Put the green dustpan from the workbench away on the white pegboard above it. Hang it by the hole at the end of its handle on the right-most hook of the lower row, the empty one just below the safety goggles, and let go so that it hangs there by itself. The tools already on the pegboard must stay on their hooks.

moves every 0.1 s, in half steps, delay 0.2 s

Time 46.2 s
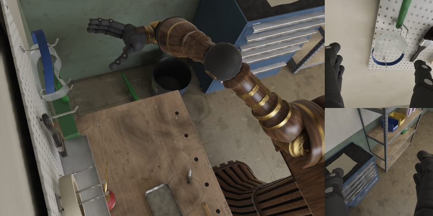C563 R793670473538550578589503455126t500425645i523574647m500574647r477574647e831684383 L485705400415479451547513413126t500576645i523426647m500426646r477426647e564667366

hold
hold
hold
hold
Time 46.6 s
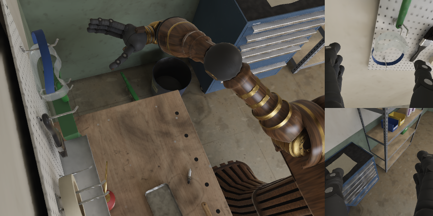C563 R793670472538550578589503455126t500425645i523574647m500574647r477574647e831684383 L485705400415479451547513413126t500576645i523426647m500426646r477426647e564667366

hold
hold
hold
hold
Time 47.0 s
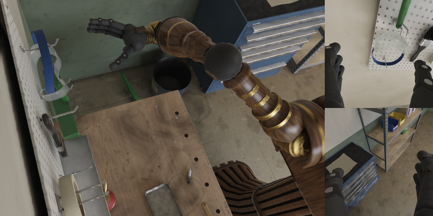C563 R793670473538550578589503455126t500425645i523574647m500574647r477574647e831684383 L485705400415479451547513413126t500576645i523426647m500426646r477426647e564667366

done
